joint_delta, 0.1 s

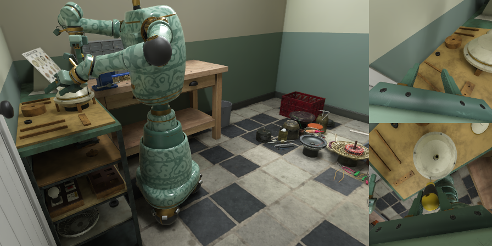R joints 107 12 -82 107 141 -122 -27, 386 2 1073, 3 -2 -100, -27 -96 1, 32. L joints 80 70 -89 126 39 -31 -150, 525 192 994, 71 -53 -47, -71 -58 -41, 56. Torso joints 311. Base. Camera 487 1223 1237, -42 -80 -42, -87 49 -5

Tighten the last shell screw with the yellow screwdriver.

R442495559506509416269468 L499499500499499501500500
